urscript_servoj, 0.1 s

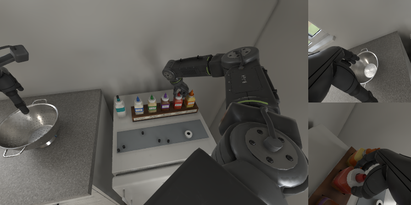R joints 88 69 -117 78 75 -81 138, 447 -542 134, 10 14 -98, -52 -83 -17, 32, tips 7 17 104, 22 61 105, 5 63 105, -8 35 47, -18 35 42. L joints 135 23 -115 107 -89 67 -98, 510 31 448, 0 0 -100, -100 0 0, 81, tips 13 10 103, 18 -89 104, 3 -90 105, -11 -90 102, -24 -88 86. Torso joints 869. Base. Head -42 47. Camera 115 -57 689, 51 -45 -73, -67 -75 0
servoj([1.5397, 1.1963, -2.0413, 1.3649, 1.3062, -1.4052, 2.4017]) # right
rq_move(154) # right
set_thumb([0.007, 0.017, 0.104]) # right
set_index([0.022, 0.061, 0.105]) # right
set_middle([0.005, 0.063, 0.105]) # right
set_ring([-0.008, 0.035, 0.047]) # right
set_little([-0.018, 0.035, 0.042]) # right
servoj([2.3546, 0.4070, -2.0110, 1.8655, -1.5592, 1.1665, -1.7121]) # left
rq_move(0) # left
set_thumb([0.013, 0.010, 0.103]) # left
set_index([0.018, -0.089, 0.104]) # left
set_middle([0.003, -0.090, 0.105]) # left
set_ring([-0.011, -0.090, 0.102]) # left
set_little([-0.024, -0.088, 0.086]) # left
set_torso([0.869])
set_base([0.000, 0.000, 0.0000])
set_head([-0.7278, 0.8194])

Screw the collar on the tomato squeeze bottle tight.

servoj([1.5409, 1.1971, -2.0401, 1.3637, 1.3142, -1.4114, 2.3931]) # right
rq_move(200) # right
set_thumb([0.016, 0.033, 0.100]) # right
set_index([0.019, 0.053, 0.103]) # right
set_middle([0.005, 0.053, 0.102]) # right
set_ring([-0.008, 0.036, 0.047]) # right
servoj([2.3539, 0.4082, -2.0116, 1.8655, -1.5596, 1.1657, -1.7130]) # left
set_base([0.000, 0.000, -0.0001])
set_head([-0.7263, 0.8176])
